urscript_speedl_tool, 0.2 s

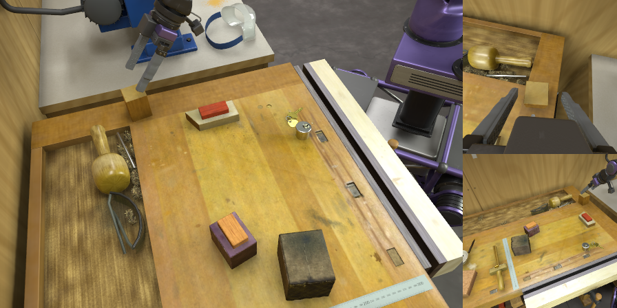R -240 545 678, -58 77 -27, -42 0 91, 76. Camera 649, -4 78 63, 100 5 0

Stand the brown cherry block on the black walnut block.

speedl(in_tool([-0.032, -0.019, 0.117, 0.00, 0.00, 0.00]), a=5)
rq_move(13)
